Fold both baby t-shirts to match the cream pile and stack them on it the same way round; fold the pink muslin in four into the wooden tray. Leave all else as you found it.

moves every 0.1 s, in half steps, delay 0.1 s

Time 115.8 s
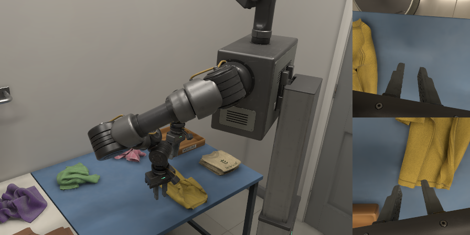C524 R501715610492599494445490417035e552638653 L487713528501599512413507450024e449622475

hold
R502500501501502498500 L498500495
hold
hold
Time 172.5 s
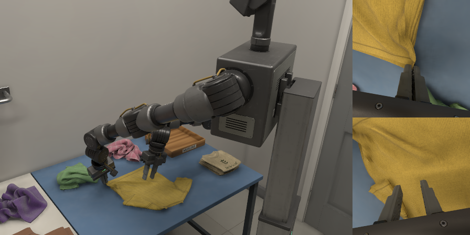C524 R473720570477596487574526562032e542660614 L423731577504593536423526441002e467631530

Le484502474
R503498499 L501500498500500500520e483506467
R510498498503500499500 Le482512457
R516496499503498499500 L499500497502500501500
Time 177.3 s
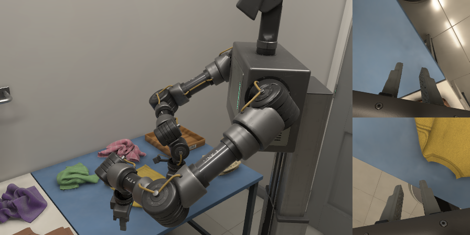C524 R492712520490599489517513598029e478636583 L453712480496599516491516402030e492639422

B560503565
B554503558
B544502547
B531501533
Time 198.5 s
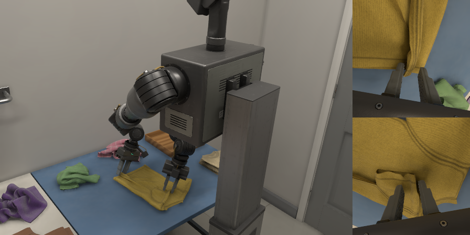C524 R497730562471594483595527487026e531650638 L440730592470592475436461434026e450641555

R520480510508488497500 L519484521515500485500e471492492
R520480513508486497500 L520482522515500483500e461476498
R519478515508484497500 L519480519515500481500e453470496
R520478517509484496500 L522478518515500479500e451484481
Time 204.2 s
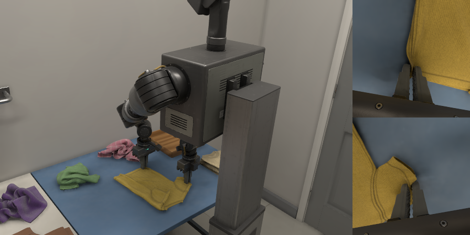C524 R518735586499600500570500572006e526641644 L465735614499600500430500429007e456637560

R495504497 L495506493
R495504497
L496506495
R496504498
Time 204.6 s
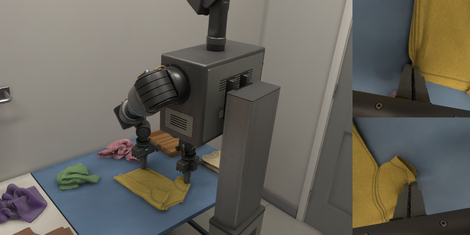C524 R518735585500600501570500572002e524641643 L464735613500600501430501429002e455637559

hold
hold
hold
hold
R494496495 L496498495501498498500
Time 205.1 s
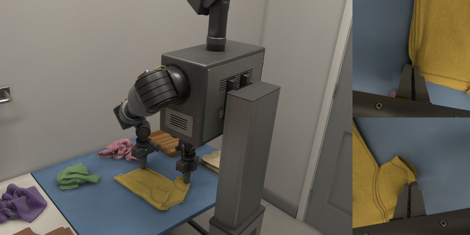C524 R518735585500600501570500572002e524641643 L464735613500600501430501429002e455637559

R489486490 L493490492503498495500
R485478485501502498500 L489484490506500492500
R481472484502502496500 L489478490507500490500
R483474485 L491478491506500492500
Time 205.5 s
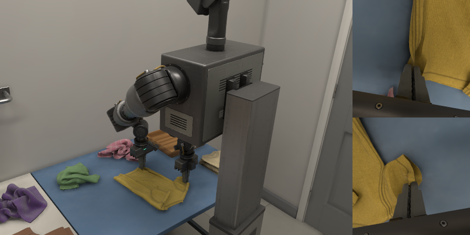C524 R515731583501600501570499571002e520640640 L463732612504600504430506429002e446639554

R489478490502500496500 L495480493505500494500
R496488495 L497490496
L500496500501500498500
L500500500
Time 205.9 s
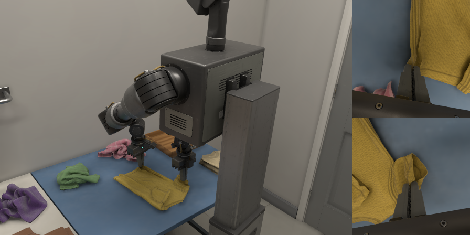C524 R513728582503600501570497571002e516638638 L462729611507600506430510429002e442639551

hold
R501500498
hold
hold
hold
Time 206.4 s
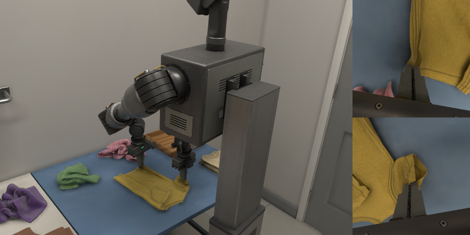C524 R514728581503600501570497571002e516639638 L462729611507600506430510429002e442639551

R493490492 L498498499502500496500
R486478484500502500500e461478480 L497494496503500495500
R478468477e440460472 L494492495505500494500
R473462475503504499500e440460467 L495490493506500492500
R471460469e442460463 L493492492507500490500
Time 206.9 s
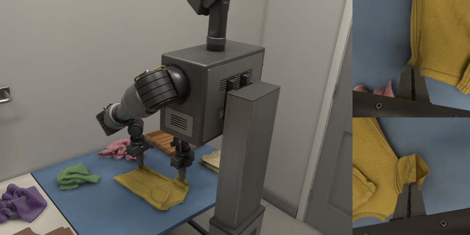C524 R511724578502600502571497570002e507633634 L461728610510599509431513429002e438640548

R471462469500504500500e443456462 L495492493507500490500
R473472470500504500500e451462464 L494494495509500491500
R470480471500504500500 L494494495510500489500
R469492468501506498500 L495498493509500487500
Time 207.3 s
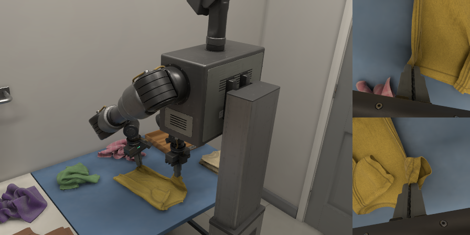C524 R505717572503600502573497568002e497626626 L460727609517598514432522430002e432642542

R469504468503506499500 L493500492509500487500
R470514467503506499500 L490502493512500486500
R469518468503506499500 L490504493515500485500
R469522468502506496500 L491506491515498485500
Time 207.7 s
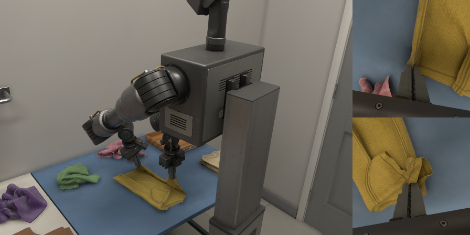C524 R498718566504600504575495565002e494627619 L458727607526594521434533432002e428644534

R469526468502506496500 L491504491513500484500
R473526470504506497500 L491506491514500482500
R475524474504508497500 L490506493515500483500
R480524478504506497500 L491508491515500485500
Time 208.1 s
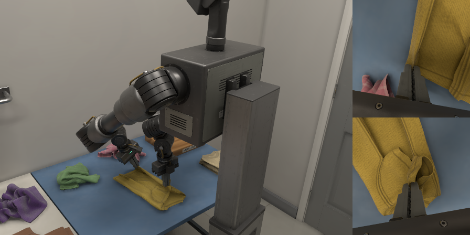C524 R493723560506600505578492562002e492630610 L456728606536588530439547436002e425647526

R483522485504506497500 L494508490512500486500
R492514489 L496506495507500490500
hold
L502500501501500498500
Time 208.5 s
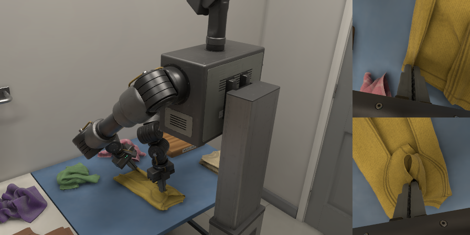C524 R490727557508599507580489559002e492632606 L455729604543583536443556439002e424649523

hold
hold
hold
hold
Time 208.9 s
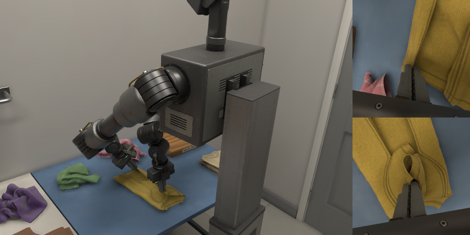C524 R490727557508599507580489559002e492632606 L455729604544583536444556439002e424649522

Re507510504
Re520530508
Re532546508
Re535548507 L500500500
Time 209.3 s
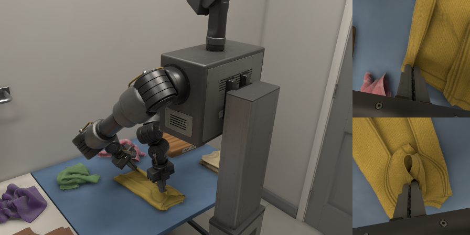C524 R490726557508599507580489559002e495636607 L455729604543583536444556439002e424649522

R498502499 L499500497
R493504496 L496502495501500498500
R488504492501498498500 L493504492504500497500
R486506488 L491506491505500496500
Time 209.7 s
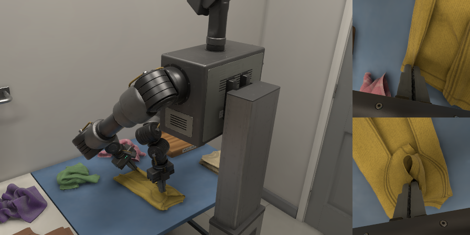C524 R489727556508599507580489559002e497640606 L455729604544582536444556439002e424649521

R486508488502498496500 L492506489505500496500
R486508488 L491504491505500496500
R489506490503498499500 L491504491505500496500
R490506493 L493502492
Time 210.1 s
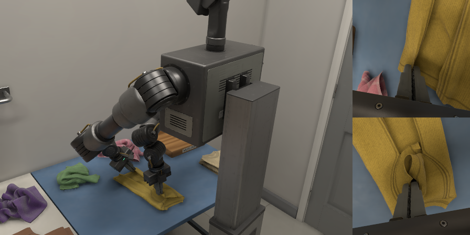C524 R486728554510599508579487560002e496640602 L453731602546580539446560441002e423650519

R494504495 L496502495
hold
hold
hold
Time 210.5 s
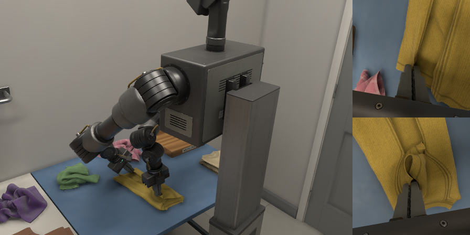C524 R485729553510599509578487561002e495640600 L452731601547579539446561442002e423650518

hold
R500498500501500498500
R500500500501500498510 L502500501501500498511
hold
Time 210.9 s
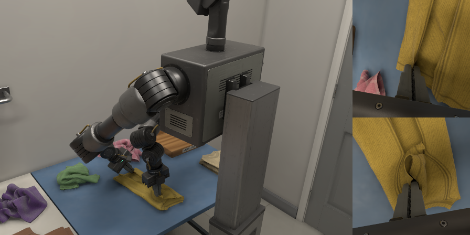C524 R485729553510599509578486561002e495640600 L452731601547579539446561442002e423650518

R500500500 L500500500501502498500
Re496492500
R498500499499500502506 L498498499500500500511
Re491486504 L499498497
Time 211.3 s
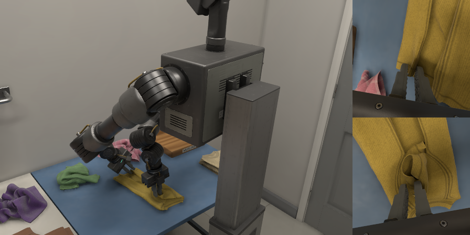C524 R485729553511599509578486561018e495639600 L452731601548578539446562443020e423650518

R498498499496500503500 L497496496
R499494497495502504500e490482511 L495494493499502502500
R499488497495502506500e493482514 L489490490497502505500
R497482496494502508500 L487488486495502509500
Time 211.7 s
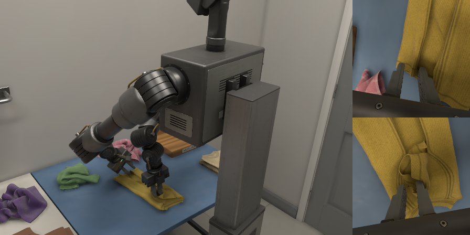C524 R485728553508599507579490560018e493635602 L451730600548579539446561442024e422649517

R497476496494502508500 L483484485494502512500
R497474496494504508500 L482482482492504512500e476480494
R499474497494506508500 L481480479494504512500e474478493
R504474500494510508500e499486524 L484476474493508514500e476480490
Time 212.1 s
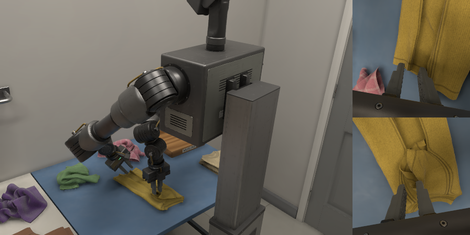C524 R484724552503600502581497559018e493634607 L448727597542584534440554441024e417646515

R508474502495514506500e496480525 L489470469496512516500e478480486
R516474504495520504500e495478522 L495468461498518517500
R523472507495526504500e499482524 L500464453499524520500
R528472510495532504500e496480525 L503460445501530521500
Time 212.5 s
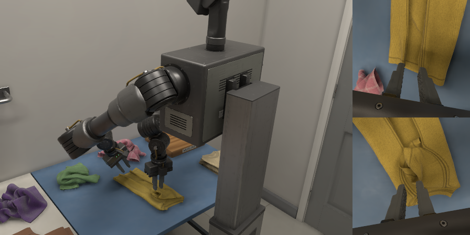C524 R486718553498600498587502549018e492630612 L446721590535589529429545446024e412642511

R533474510494536503500e495478522 L509460444501532521500
R533476510495538502500e496480521 L511464443501534521500
R532478508495538502512e500484518 L518468444501536521506
R529484508496536500500e503494515 L522478448501536516500
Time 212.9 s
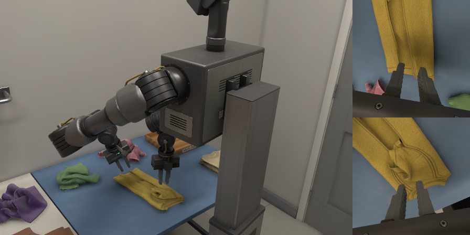C524 R492713555495600496596506526018e492626616 L447713579527594523413534464024e407637507

R526490507496534500500e507502513 L527484453502534514500
R522498505496532500500e508506511 L531494457503532513500
R521500504496532500500e502498505 L534500461503532513500
R519504503496532500500e496492503 L537504458502534510500e497496505
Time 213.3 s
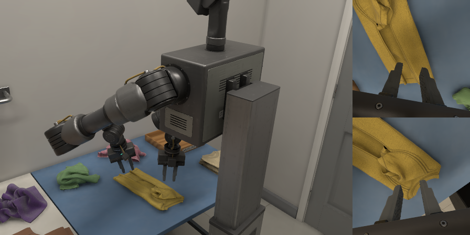C524 R497711556493600494600507503030e493626618 L453710569522596519404524487030e407636505

R519504503496532500500e498496504 L543506457502536510500e494490511
R516506504496532500500 L544506455503536511500e499494511
R519506503496532500500 L547508457503536511500
R519508503496532500500 L550508456502538510500e509508514
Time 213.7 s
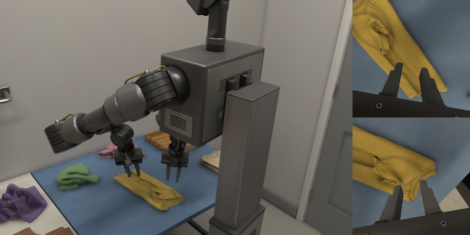C524 R501712557491599492598507480030e494627619 L461712561518597516402517511030e406636507

R517508502496532500500 L550510456503538508500e507500522
R517508502496532500500 L549510453503538508500e509502522
R515508501496532500500 L548512455503536508500e515512519
R515508501496530500500 L547510457503534508500e519518519
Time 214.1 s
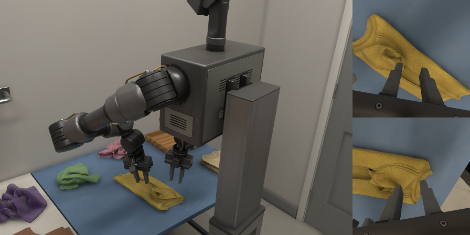C524 R504714557490599492591506458030e497631621 L471714552516598513408510537030e409637511

R515510501496528498500 L546510459503534508500e518512527
R512508502496526498500 L542510463502532505500e516504535
R511508501496524498500 L538510466502528505500
R510508503496522500500 L534508468502526505500
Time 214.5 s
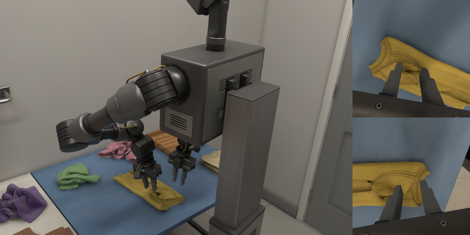C524 R507716557489599491581504441030e499634622 L480716544514598512418505557030e412639516

R508506502496518500500 L533506472502522505500e522508532
R509504500496516498500 L525506477500518504500e517498536
R507502499498512499500 L520504483499514502500e513496531
L511502492500508500500e507498517
